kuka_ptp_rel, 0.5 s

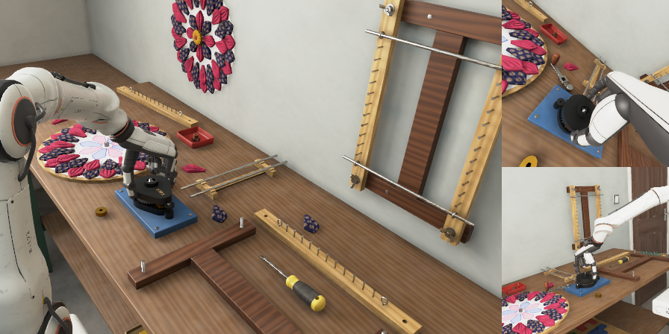R joints -49 2 114 -54 55 58, 475 349 872, -1 -2 -100, 100 -1 -1, 62, tips 21 10 177, 21 123 178, 9 64 89, -15 61 79, -31 59 72. Torso joints 335. Base. Camera 7 -564 1524, 57 65 -50, 77 -64 5

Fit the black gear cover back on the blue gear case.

PTP_REL {A1 0.39, A2 -0.39, A3 0.89, A4 1.03, A5 -1.75, A6 1.36}
GRIP(46.2)
